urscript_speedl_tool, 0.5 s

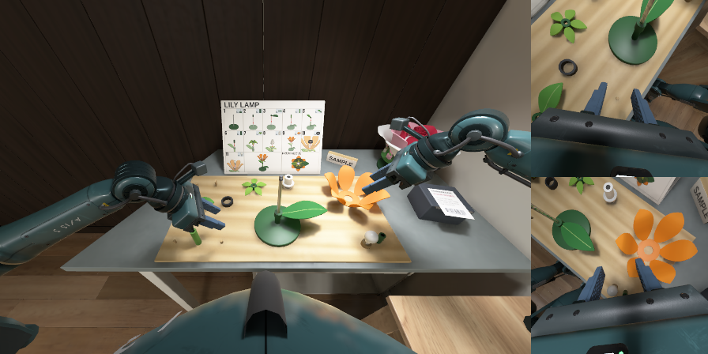R 282 324 338, -35 88 31, 64 -1 77, 55. L -128 393 277, 51 83 22, 40 -1 -92, 44. Base. Head 0 42. Camera 514, 0 67 74, 100 0 0

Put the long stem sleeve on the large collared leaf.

speedl(in_tool([0.000, 0.000, 0.000, 0.00, 0.00, 0.00]), a=5) # right
rq_move(127) # right
speedl(in_tool([-0.130, -0.026, -0.039, 0.01, -0.18, -0.01]), a=5) # left
rq_move(154) # left
set_base([0.000, 0.000, 0.000])
set_head([0.00, 0.00])
